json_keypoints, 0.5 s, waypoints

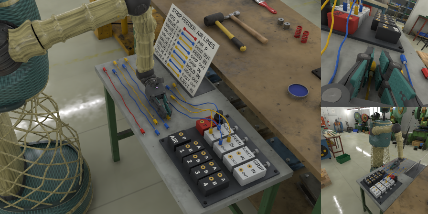R 680 -187 769, 29 -92 -28, -95 -30 -1, 14. Base. Camera 431 -1490 2052, 12 72 -69, 99 -16 0
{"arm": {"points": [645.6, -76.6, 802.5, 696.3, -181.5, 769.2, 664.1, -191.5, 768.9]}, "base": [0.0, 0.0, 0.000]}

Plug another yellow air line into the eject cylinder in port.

{"arm": {"points": [647.9, -81.0, 832.6, 691.0, -187.1, 795.2, 671.9, -192.9, 795.0]}}
